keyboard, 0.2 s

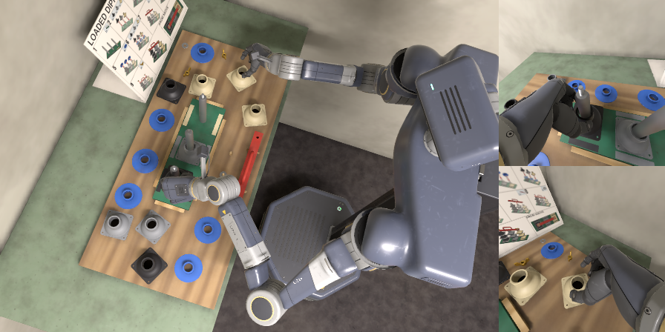R 107 1245 785, -50 87 -3, -5 1 100, 36, tips 15 12 125, 15 81 126, 6 44 74, -10 40 66, -21 39 59. L -99 1221 377, -11 87 48, 97 -2 26, 21, tips 15 -19 124, 15 -65 125, 6 -45 62, -10 -43 56, -22 -42 51. Base. Camera 1343, 9 94 32, 100 -10 0

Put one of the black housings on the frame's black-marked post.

R> x1 L> f29 x15
